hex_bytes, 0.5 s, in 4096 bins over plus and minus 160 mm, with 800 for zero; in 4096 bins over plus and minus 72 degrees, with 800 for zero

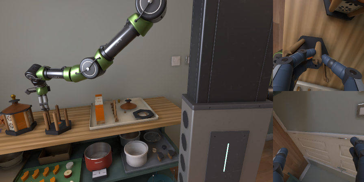R 551 240 1068, 9 54 84, 6 -84 53, 126, tips 0 -75 146, 12 74 147, -12 74 147. L -571 345 855, 2 100 -3, -40 4 92, 10, tips 0 14 145, 12 -14 146, -12 -13 147. Base. Camera 487, -1 29 96, 100 3 0

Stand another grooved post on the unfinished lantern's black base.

8008008008008008000008008008008008008008008008008047FA864800800800DBB800878817800793815800792815800800800
